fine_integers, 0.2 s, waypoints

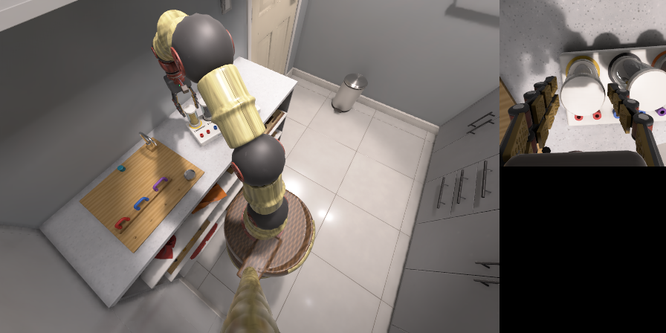R 619 -235 156, 0 0 -100, -34 -94 0, 67. Base. Camera 13 136 795, 25 -38 -89, -83 -55 0
61928,-23519,15620,30937,-5439,72,6657,0,0,0

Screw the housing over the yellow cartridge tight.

61922,-23427,15648,31333,2482,57,6661,-3,-6,-1
